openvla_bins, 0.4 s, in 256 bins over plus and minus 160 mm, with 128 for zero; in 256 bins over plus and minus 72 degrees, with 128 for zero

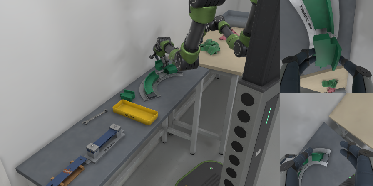R 364 -366 1892, -46 51 73, 88 17 44, 70, tips 0 -44 146, 12 43 146, -12 43 146. L 149 -208 1830, 20 62 76, -59 -54 59, 49, tips 0 33 145, 12 -34 147, -12 -33 146. Base. Camera 880, -3 -85 -52

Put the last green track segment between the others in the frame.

128 128 128 128 128 128 142 128 128 128 128 128 128 128 128 128 128 133 132 127 129 127 69 128 128 128 128 128 128 128 128 128 128 128 128
